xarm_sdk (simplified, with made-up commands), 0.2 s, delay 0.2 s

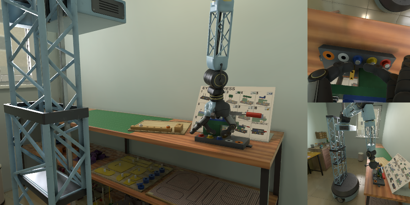R 573 -316 51, 26 4 -97, -17 98 -1, 24, tips 0 -25 158, 30 124 158, 0 22 161, -30 123 158. Base. Camera -396 -732 332, 76 64 -12, 65 -76 -1
arm.set_servo_cartesian([572.8, -316.2, 50.9, -179.5, 14.9, -169.9])
arm.set_gripper_position(134)
arm.move_thumb(0.0, -25.3, 158.2)
arm.move_index(30.3, 123.5, 158.1)
arm.move_middle(0.0, 22.1, 160.5)
arm.move_ring(-30.3, 123.3, 158.3)
base.move(0.0, 0.0, 0.0)

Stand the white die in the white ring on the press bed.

arm.set_servo_cartesian([566.5, -243.4, 76.7, -180.0, 14.0, -170.0])
arm.set_gripper_position(172)
arm.move_thumb(0.0, -27.8, 158.2)
arm.move_index(30.3, 124.5, 157.3)
arm.move_middle(0.0, 25.6, 160.5)
arm.move_ring(-30.3, 124.3, 157.6)
base.move(-0.1, 0.0, 0.0)
